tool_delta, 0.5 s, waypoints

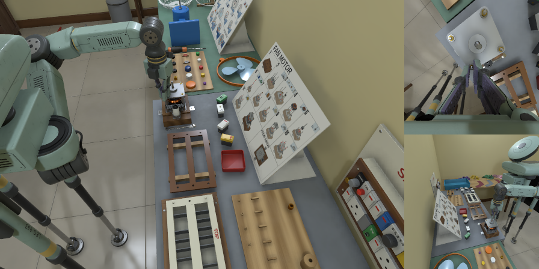R -167 640 768, 0 100 0, 91 0 -42, 7. Base. Camera 770, -3 75 66, 100 4 0

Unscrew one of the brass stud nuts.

R504506500500500365493 B500500500
